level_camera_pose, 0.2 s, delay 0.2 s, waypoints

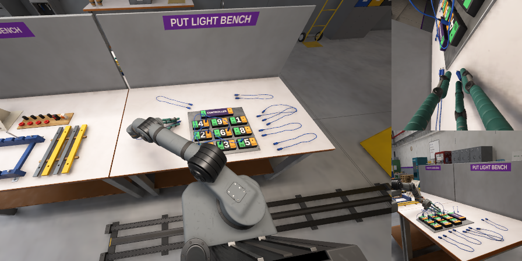R -134 770 618, 70 43 57, 37 46 -81, 29. Base. Head -8 55. Camera 785, 0 82 57, 100 0 0
R467692404570543557537546419029 B500500500 E500500

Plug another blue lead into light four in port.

R467693405570543557537546419006 E499500
